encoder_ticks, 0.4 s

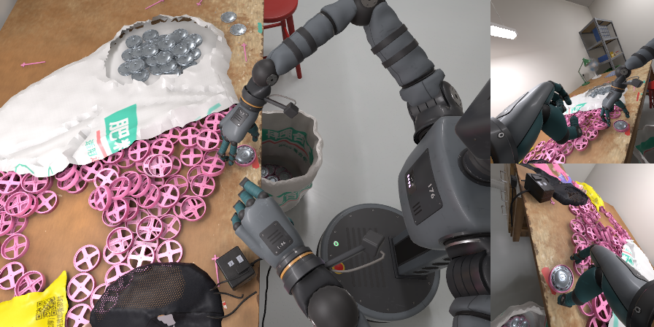R joints -48 136 39 96 130 -35 -19, 501 -162 762, 0 -1 -100, 71 71 0, 80, tips 15 0 125, 23 96 127, 6 94 125, -10 41 66, -21 39 60. L joints 107 66 -80 114 112 -32 9, 451 66 976, 28 -63 -73, -58 49 -65, 14, tips 17 -26 106, 17 -67 107, 6 -44 74, -10 -40 66, -22 -39 59. Torso joints 471. Camera 431 276 1511, 7 -46 -88, -100 -4 -6
1502,3595,2490,3136,3531,1652,1829,80,15,0,125,23,96,127,6,94,125,-10,41,66,-21,39,60,3268,2795,1141,3341,3324,1688,2152,14,17,-26,106,17,-67,107,6,-44,74,-10,-40,66,-22,-39,59,471

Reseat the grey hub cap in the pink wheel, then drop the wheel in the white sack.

1477,3601,2475,3152,3509,1699,1842,81,15,-1,124,23,95,125,6,95,125,-10,40,66,-22,39,59,3268,2795,1141,3341,3324,1688,2152,14,17,-26,106,17,-68,107,6,-44,74,-10,-40,67,-21,-39,60,471
